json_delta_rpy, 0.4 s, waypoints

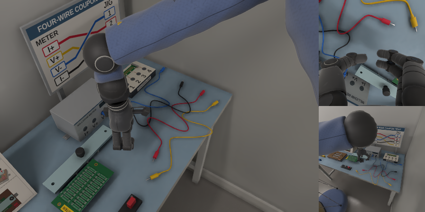R 690 -327 67, 6 -12 -99, -73 68 -13, 22, tips 0 -23 158, 15 21 160, -15 22 160. Base. Camera 230 -89 759, 53 -43 -73, -63 -78 0

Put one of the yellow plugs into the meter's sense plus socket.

{"arm": {"position": {"x": -110.8, "y": -5.1, "z": -15.7}, "rotation": {"roll": 5.4, "pitch": 3.4, "yaw": 28.1}, "thumb": {"thumb_x": 0.0, "thumb_y": -0.1, "thumb_z": 0.1}, "index": {"index_x": 0.0, "index_y": 0.1, "index_z": -0.1}, "middle": {"middle_x": 0.0, "middle_y": 0.1, "middle_z": 0.2}}, "base": {"forward": 0.0, "left": 0.2, "turn_left": 0.0}}
